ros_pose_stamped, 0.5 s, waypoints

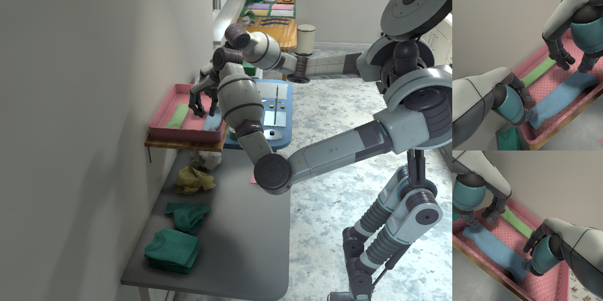R 740 -195 1184, -9 -1 -100, 98 16 -9, 17, tips 21 39 153, 30 77 154, 6 77 154. L 743 -35 1175, -9 1 -100, -98 18 9, 18, tips 21 -39 153, 30 -77 155, 6 -77 154. Base. Camera 456 1285 1892, 13 -82 -56, -99 -15 -1
right_pose: {position: {x: 0.7399, y: -0.1949, z: 1.1843}, orientation: {x: -0.646, y: -0.762, z: 0.030, w: 0.031}}
right_gripper: {position: 0.0172}
right_thumb: {thumb_x: 0.0212, thumb_y: 0.0393, thumb_z: 0.1531}
right_index: {index_x: 0.0301, index_y: 0.0768, index_z: 0.1545}
right_middle: {middle_x: 0.0057, middle_y: 0.0770, middle_z: 0.1543}
left_pose: {position: {x: 0.7433, y: -0.0348, z: 1.1754}, orientation: {x: 0.639, y: -0.768, z: -0.031, w: 0.030}}
left_gripper: {position: 0.0177}
left_thumb: {thumb_x: 0.0211, thumb_y: -0.0391, thumb_z: 0.1531}
left_index: {index_x: 0.0302, index_y: -0.0772, index_z: 0.1549}
left_middle: {middle_x: 0.0056, middle_y: -0.0772, middle_z: 0.1545}
base: {forward: 0.0000, left: 0.0000, turn_left: 0.000}

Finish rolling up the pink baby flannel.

right_pose: {position: {x: 0.6913, y: -0.2095, z: 1.1906}, orientation: {x: -0.643, y: -0.766, z: 0.005, w: -0.001}}
right_gripper: {position: 0.0300}
right_thumb: {thumb_x: 0.0212, thumb_y: 0.0323, thumb_z: 0.1531}
right_index: {index_x: 0.0301, index_y: 0.0828, index_z: 0.1545}
right_middle: {middle_x: 0.0057, middle_y: 0.0830, middle_z: 0.1543}
left_pose: {position: {x: 0.6933, y: -0.0501, z: 1.1818}, orientation: {x: 0.644, y: -0.765, z: -0.005, w: 0.004}}
left_gripper: {position: 0.0296}
left_thumb: {thumb_x: 0.0211, thumb_y: -0.0331, thumb_z: 0.1531}
left_index: {index_x: 0.0302, index_y: -0.0832, index_z: 0.1549}
left_middle: {middle_x: 0.0056, middle_y: -0.0832, middle_z: 0.1545}
base: {forward: 0.0002, left: 0.0000, turn_left: 0.000}
